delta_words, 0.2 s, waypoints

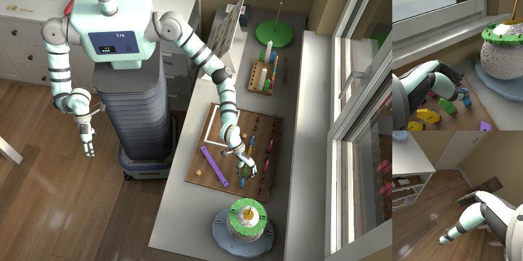R -456 1166 652, 0 100 0, 3 0 -100, 81, tips 13 -10 103, 18 89 104, 3 90 105. L 166 1279 552, -15 87 -47, -96 0 29, 26, tips 13 -19 105, 17 -58 105, 4 -59 105. Base. Camera 1405, -2 85 52, 100 3 0

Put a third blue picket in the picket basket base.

R right 0t500500500 L left 1 down 13 tipaway 0 close 11t500493500i500504500m500505500 B500500500
